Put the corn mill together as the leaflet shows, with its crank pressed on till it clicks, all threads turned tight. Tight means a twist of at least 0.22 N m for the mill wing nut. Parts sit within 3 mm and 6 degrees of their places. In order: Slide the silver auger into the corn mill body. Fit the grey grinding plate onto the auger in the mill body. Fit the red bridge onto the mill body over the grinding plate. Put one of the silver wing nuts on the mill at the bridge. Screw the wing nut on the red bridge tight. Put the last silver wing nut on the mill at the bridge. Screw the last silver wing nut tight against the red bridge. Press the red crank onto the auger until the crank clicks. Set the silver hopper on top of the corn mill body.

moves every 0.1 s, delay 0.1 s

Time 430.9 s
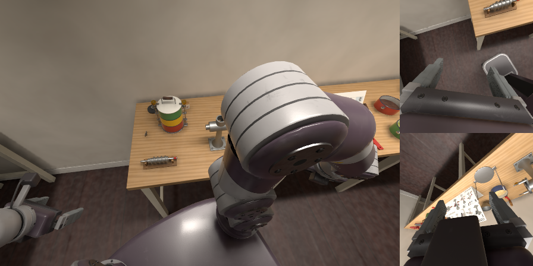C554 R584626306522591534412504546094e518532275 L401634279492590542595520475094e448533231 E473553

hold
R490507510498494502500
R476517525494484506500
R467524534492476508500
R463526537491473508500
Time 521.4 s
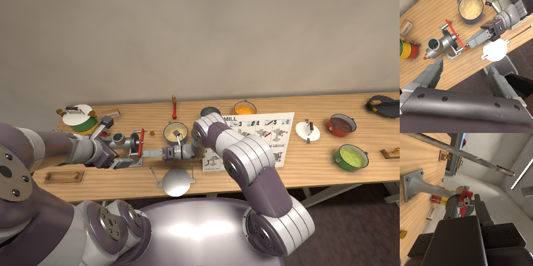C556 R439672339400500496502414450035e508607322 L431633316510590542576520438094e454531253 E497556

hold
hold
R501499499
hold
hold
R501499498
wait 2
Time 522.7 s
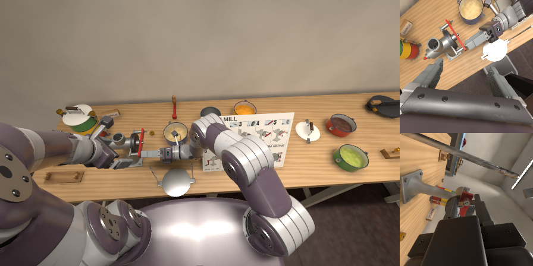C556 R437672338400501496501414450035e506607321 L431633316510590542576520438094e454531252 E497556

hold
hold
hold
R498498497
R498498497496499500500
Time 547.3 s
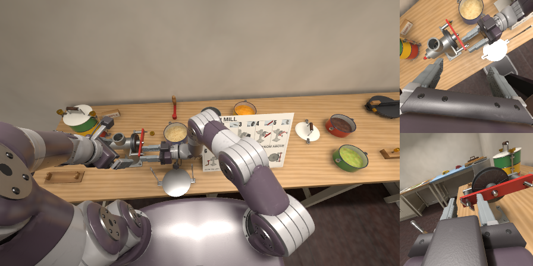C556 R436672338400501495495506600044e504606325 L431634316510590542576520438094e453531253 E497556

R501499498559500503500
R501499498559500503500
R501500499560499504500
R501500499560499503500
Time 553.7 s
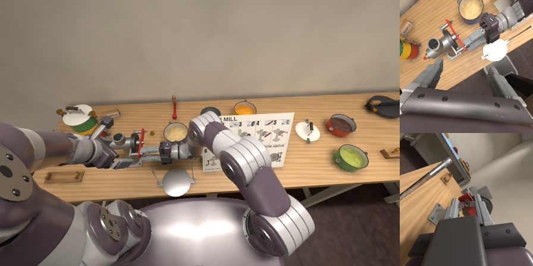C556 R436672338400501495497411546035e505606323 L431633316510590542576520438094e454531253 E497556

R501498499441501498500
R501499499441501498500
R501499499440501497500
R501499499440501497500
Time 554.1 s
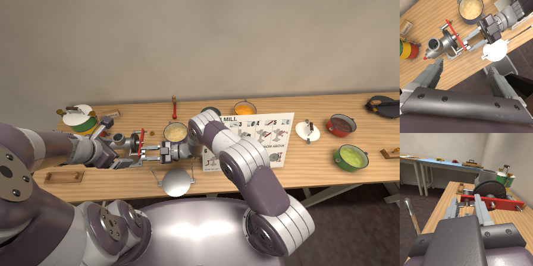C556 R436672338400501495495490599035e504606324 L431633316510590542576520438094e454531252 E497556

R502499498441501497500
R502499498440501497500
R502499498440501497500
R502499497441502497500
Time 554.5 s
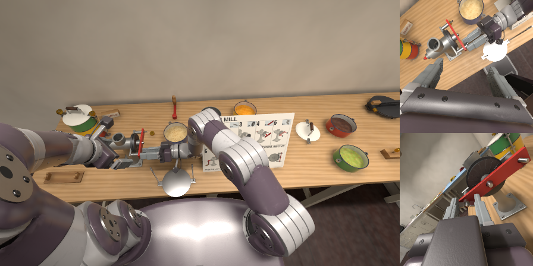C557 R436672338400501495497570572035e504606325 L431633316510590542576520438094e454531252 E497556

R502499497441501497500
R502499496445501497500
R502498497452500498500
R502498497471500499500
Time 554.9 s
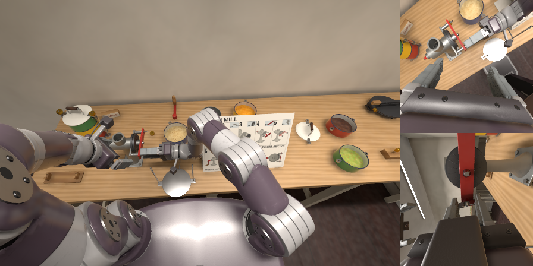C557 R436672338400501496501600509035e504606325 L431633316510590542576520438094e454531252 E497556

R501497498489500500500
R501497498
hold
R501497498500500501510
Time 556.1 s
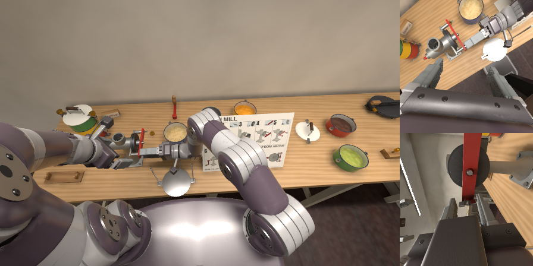C556 R436672339400501496499594533044e504606325 L431633316510590542576520438094e454531253 E497556

R501499499
hold
hold
R501497498496500500500
R501497498476500499500
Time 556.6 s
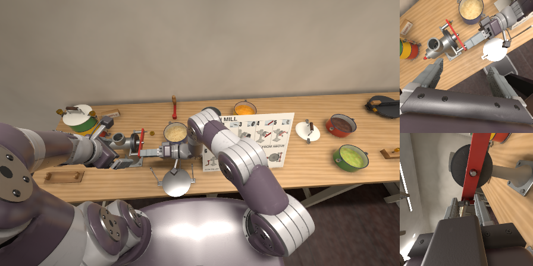C556 R436672339400501496499593536035e504606325 L431633316510590542576520438094e454531252 E497556

R501498498456500498500
R501498497459500498500
R502498497473500499500
R501497498488500500500
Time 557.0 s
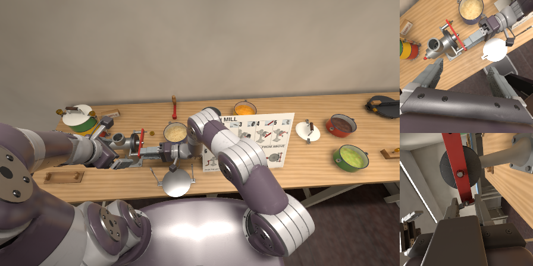C557 R436673338400501495502600493034e504606325 L431633316510590542576520438094e454531252 E497556

hold
hold
R501497499500500500515
hold
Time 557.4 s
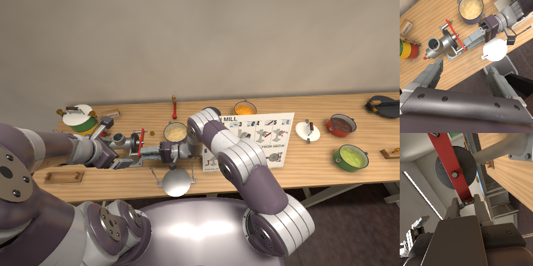C556 R436672339400501495502598482033e504606325 L431633316510590542576520438094e454531252 E497556

hold
hold
R504500499
R518499500499502498500
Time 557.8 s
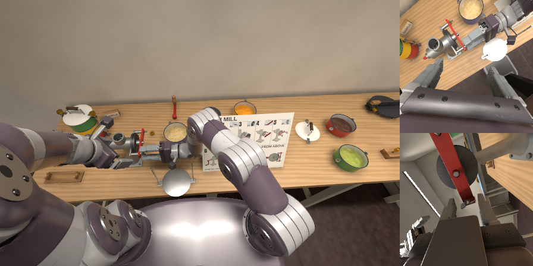C556 R436672339400501495502598482048e504606326 L431633316510590542576520438094e454531253 E497556

R532497503498505495500
R533491508495512489500
R528487511493518482500
R527487513493522479500
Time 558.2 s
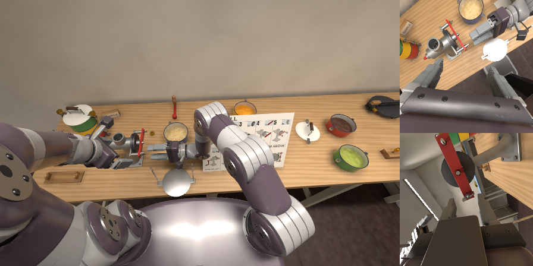C556 R446671340401509504508597478048e509598327 L431633316510590542576520438094e454531253 E497556

R530488514494524478500
R534492516493524478500
R538497517493524479460
R541501517492525481460
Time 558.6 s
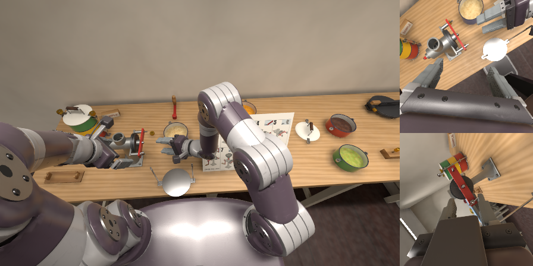C556 R458666347415540533527588462048e512575320 L431633316510590542576520438094e454531253 E497556

R543504517491526482475e502470483
R542508515489527484500e500477488 Le501501499
R542512514487528486500
R539518512485528488500
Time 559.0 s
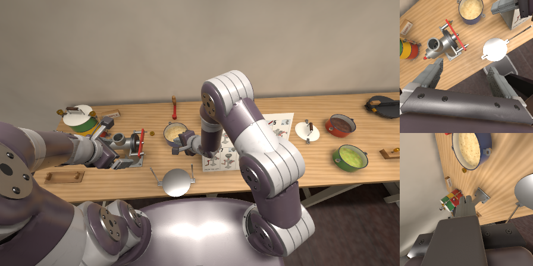C556 R476668354444564552529574440001e514563314 L431633316510590542576520438094e453532253 E497556

R534520510484527491500
R528520507485523494500
R521515505488518496500
R511508502493510498500
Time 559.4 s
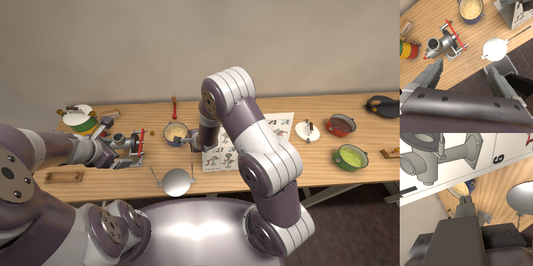C556 R490676358472581551511555417001e514562314 L431633316510590542576520438094e454532253 E497556

hold
R502499499500501500500
hold
R502499499
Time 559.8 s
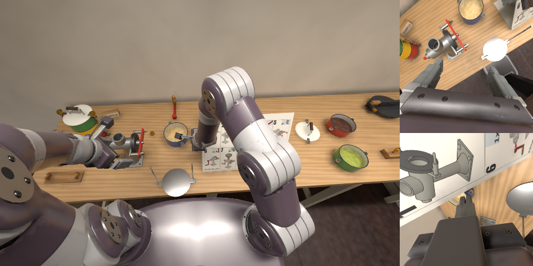C556 R493678359478585548504550413001e514563315 L431633316510590542576520438094e454532253 E497556

R509500500
R516500502501500500500
R518500501
R517500500
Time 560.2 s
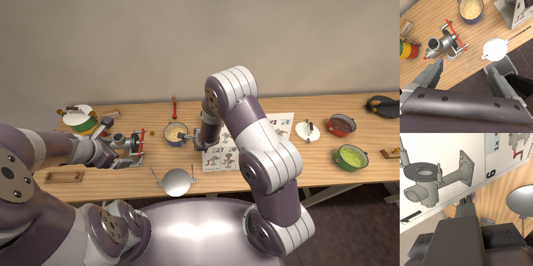C556 R497679360478585549504551414001e517563316 L431633316510590542576520438094e454532253 E497556

R515499500
R513499500
R513499500
R515500500
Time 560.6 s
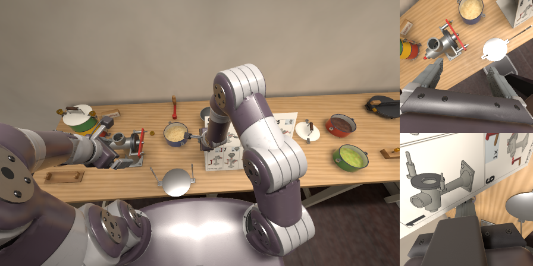C556 R502678360478584549504551414001e521562317 L431633316510590542576520438094e454532253 E497556

R518501500
R521503500
R520505501
R506501502500500501500 B500500500
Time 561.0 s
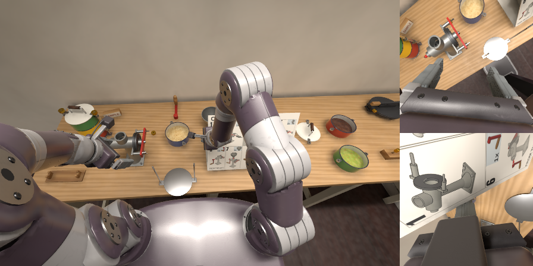C556 R507677361478584550506552415001e527561319 L433634317511590542576520438094e457532254 E497556

hold
hold
hold
R507504500
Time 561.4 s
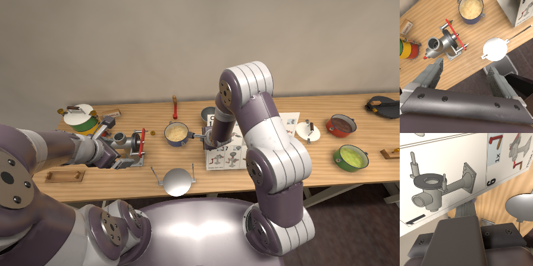C556 R504676360477583550506553415001e524561317 L432633316510590542576520438094e455532253 E497556

R506502501
R505502500
hold
R503501500
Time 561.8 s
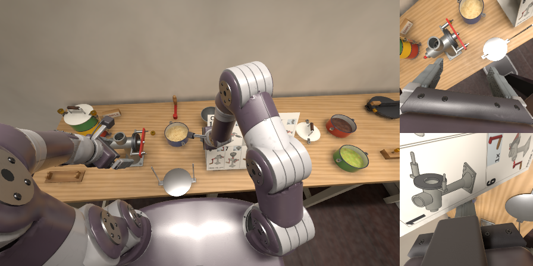C556 R505676360477583550506553415001e524561317 L432633316510590542576520438094e455532253 E497556

hold
R502500499
R501500499
R500500499
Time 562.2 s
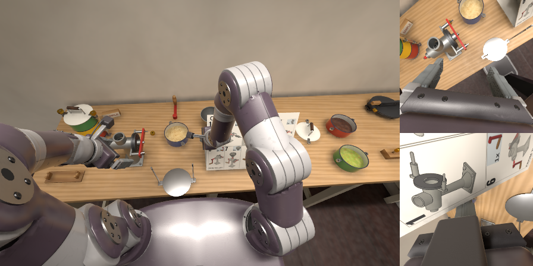C556 R504676360477584550506552415001e523561316 L432633316510590542576520438094e454532253 E497556

R500500499
R498501499
R496502499499501500500
R494503500
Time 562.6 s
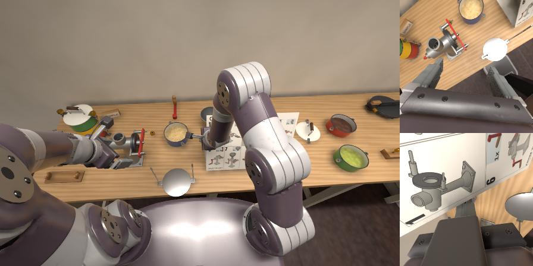C556 R502677360477584550505552415001e521561316 L431633316510590542576520438094e454532253 E497556

R493503500499501500500
R492502499
R492502499
R491502499499500500500
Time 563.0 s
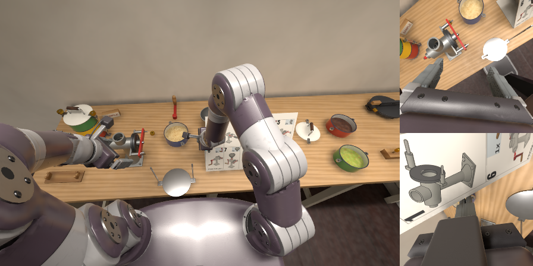C556 R499678360478585549504551414001e519562316 L431633316510590542576520438094e454532253 E497556

R492501499
R495500499
R498500499500501501500
hold
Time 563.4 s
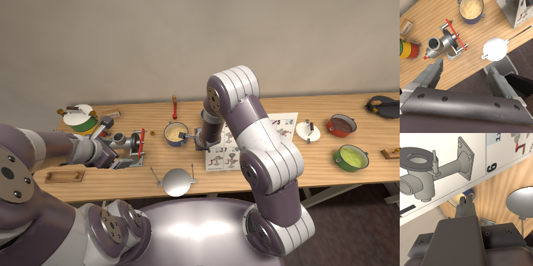C556 R496679360478585548504550413001e516563316 L431633316510590542576520438094e454532253 E497556

R501499499500500500500
R501499499
hold
R501498499500499500500
R501486499502490495500
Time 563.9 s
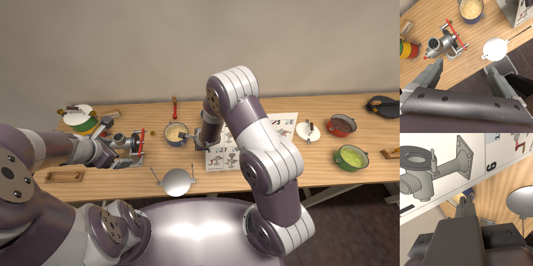C556 R496679360478585548503550413001e516563316 L431633316510590542576520438094e454532253 E497556

R500470499504480490500
R500460498506474486500
R502459497507472485500
R507462493505472485500
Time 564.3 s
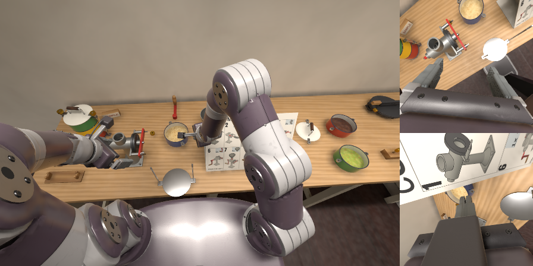C556 R496668359478585547531552420001e520555310 L431633316510590542576520438094e454532253 E497556

R513465487504472484500
R520473480501472483500
R526481474499473482508
R530489470496474482500
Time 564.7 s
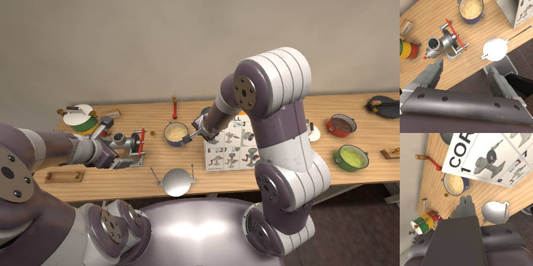C556 R502653353480589542575541448003e529541296 L431633316510590542576520438094e454532253 E497556

R532495468494473482540
R532499468493473483540
R532501468491473484512
R533501467489473485500
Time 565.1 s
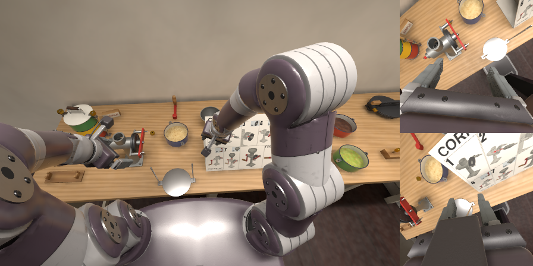C556 R513651341488595531595520476048e533537291 L431633316510590542576520438094e454532253 E497556

R533500467488473486500e511498486 Le500499500
R534501465487473487500
R534500465486473488500
R534500465484473490500
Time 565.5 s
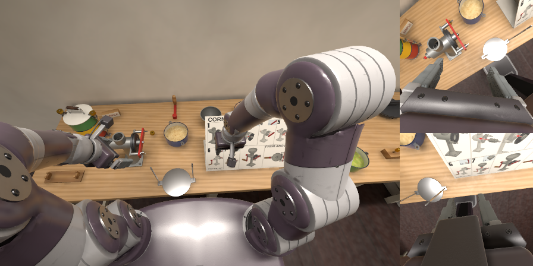C556 R526651327499599512599499514050e537535285 L431632316510590542576520438094e453531253 E497556

R533500465483473492500
R530500467483476494500e507503496 L500500500e500499500
R526499471484481496500e505504499
R517499481489488497500e503502502
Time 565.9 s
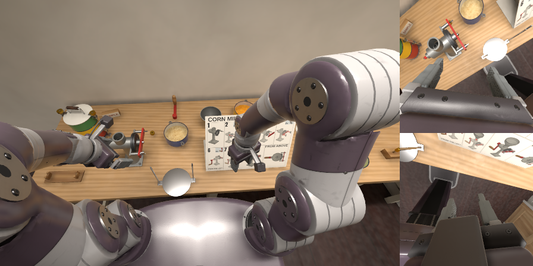C556 R540651313510599491586496551050e541535283 L431633316510590542576520438094e453531253 E497556

Re501501503
R502500498498499499500
hold
hold
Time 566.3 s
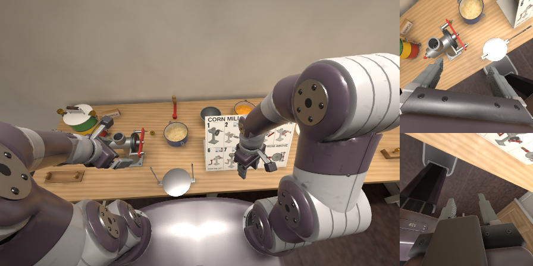C556 R544651308513597482580500560050e541536284 L431633316510590542576520438094e453531253 E497556

hold
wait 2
R499500500
hold
R500500500
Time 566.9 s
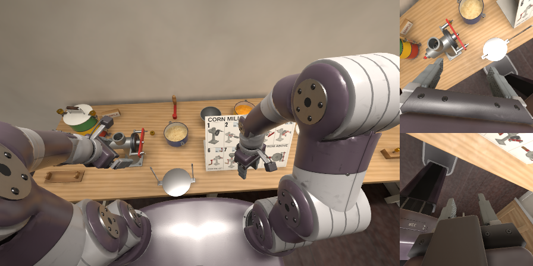C556 R544651308514597482580500560050e541536284 L431633316510590542576520438094e453531253 E497556

hold
hold
B500502502
B501509511
B503520525
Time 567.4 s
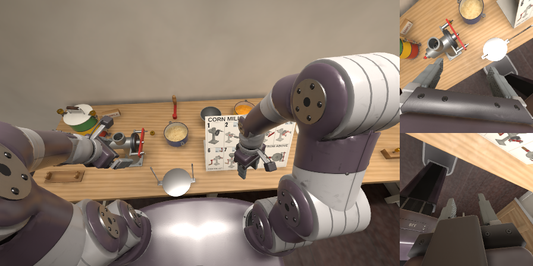C556 R544651308513597482580500560050e539536284 L431633316510590542576520438094e452531253 E497556

B505532540
B505542552
B506550562
B506556569
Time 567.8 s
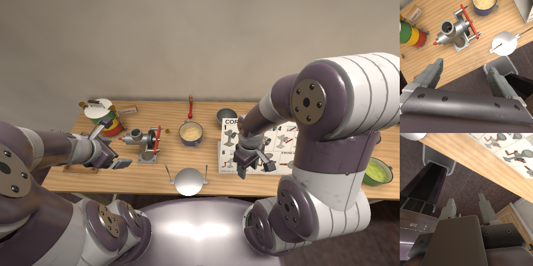C556 R543652308513597482580500560050e539536284 L430633316510590542576521438094e451531254 E497556

B506560573
B505560574
B505557572
B505552566
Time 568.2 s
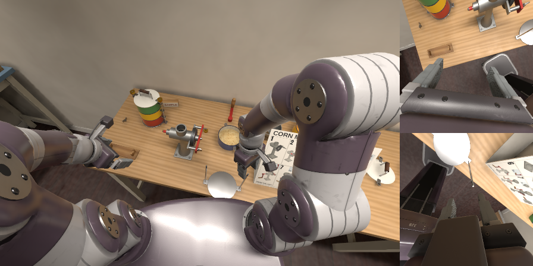C556 R544652308514597482580500560050e542536283 L431633316510590542576520438094e453531252 E497556

B506546556
B505537545
B503524530
B502512516
